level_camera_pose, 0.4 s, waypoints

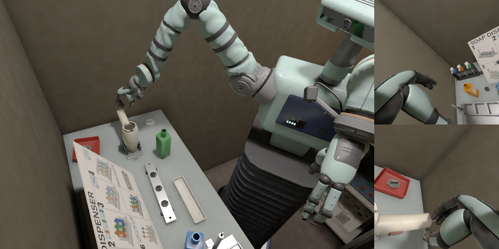R -201 610 721, -1 100 -1, -96 -1 26, 24, tips 12 21 104, 18 58 105, 3 58 105. L 247 329 195, 0 100 0, 43 0 90, 81, tips 13 10 103, 18 -89 104, 3 -89 105. Base. Camera 767, 6 69 72, 100 -9 0
R450652430499600499404499526024t500500500i500500500m500500500 L562582299500600500543500590081t500500500i500500500m500500500 B500500500

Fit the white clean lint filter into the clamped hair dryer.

R467657444500600500428500570024
